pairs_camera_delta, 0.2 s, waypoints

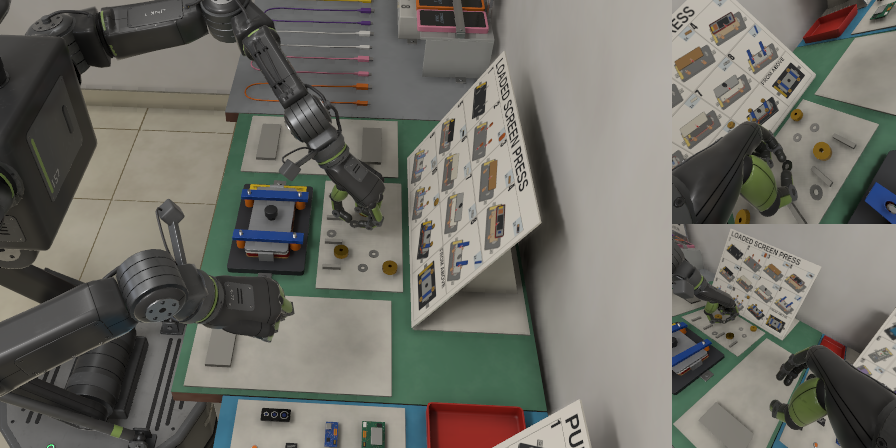R -115 124 958, -6 40 91, 99 -9 11, 28, tips 15 25 124, 24 68 125, 7 68 125, -10 41 66, -22 40 59. L 39 2 1245, -1 68 73, -90 -33 30, 6, tips 17 -29 107, 18 -56 108, 6 -44 65, -10 -41 58, -21 -41 53. Base. Camera 934, 1 -69 -73

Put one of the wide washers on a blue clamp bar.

R: position x=+0 y=+0 z=+0 thumb thumb_x=+0 thumb_y=+0 thumb_z=+0 index index_x=+0 index_y=+0 index_z=+0 middle middle_x=+0 middle_y=+0 middle_z=+0 ring ring_x=+0 ring_y=+0 ring_z=-1 little little_x=+0 little_y=+0 little_z=+0 | L: position x=+0 y=+0 z=+0 grip=-3 thumb thumb_x=+0 thumb_y=-1 thumb_z=-1 index index_x=+0 index_y=+3 index_z=-2 middle middle_x=+0 middle_y=+0 middle_z=+2 ring ring_x=+0 ring_y=+0 ring_z=+1 little little_x=+0 little_y=+1 little_z=+1 | base forward=+0 left=+0 turn_left=+0.0
